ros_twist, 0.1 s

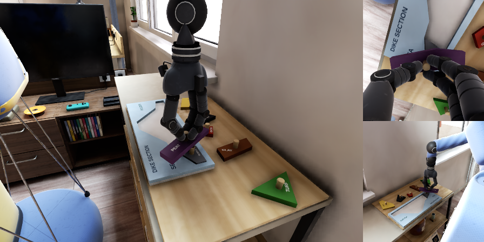R 569 -428 113, -1 -2 -100, 96 27 -1, 3, tips 0 -13 177, 15 15 178, -15 10 177. Camera 379 -801 388, 38 78 -50, 90 -43 1

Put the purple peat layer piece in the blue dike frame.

twist: {linear: {x: 0.057, y: 0.281, z: 0.003}, angular: {x: 0.05, y: 0.06, z: 0.96}}
gripper: {position: 0.000}
thumb: {thumb_x: 0.000, thumb_y: 0.000, thumb_z: 0.000}
index: {index_x: 0.000, index_y: 0.000, index_z: 0.000}
middle: {middle_x: 0.000, middle_y: 0.000, middle_z: 0.000}
